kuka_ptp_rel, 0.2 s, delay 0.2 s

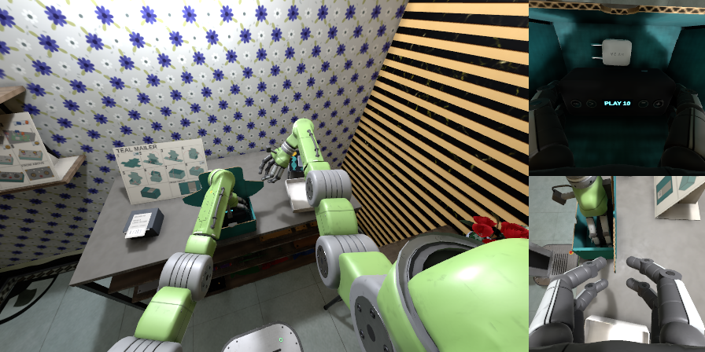R joints 13 45 45 4 83 -129 38, 657 -186 1012, -2 60 -80, 100 2 -1, 28, tips 19 -22 146, 18 22 147, -18 22 146, -18 -22 147. L joints -21 21 42 37 33 -112 -32, 615 3 865, 14 0 -99, -1 100 0, 126, tips 18 82 141, 18 -82 141, -18 -81 142, -18 83 141. Torso joints 720. Base. Camera 115 -24 1570, 68 -20 -70, -28 -96 0

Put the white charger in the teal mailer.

R: PTP_REL {A1 -0.03, A2 0.29, A3 -0.45, A4 0.05, A5 -0.09, A6 0.11, A7 -0.09}
R: GRIP(28.3)
L: PTP_REL {A1 0.05, A2 0.43, A3 -0.85, A4 -0.33, A5 -0.47, A6 1.00, A7 -0.50}
L: SET_thumb({thumb_x 0.0, thumb_y 2.2, thumb_z -1.0})
L: SET_index({index_x 0.0, index_y -4.0, index_z -1.0})
L: SET_middle({middle_x 0.0, middle_y -3.9, middle_z -1.0})
L: SET_ring({ring_x 0.0, ring_y 3.8, ring_z -1.0})
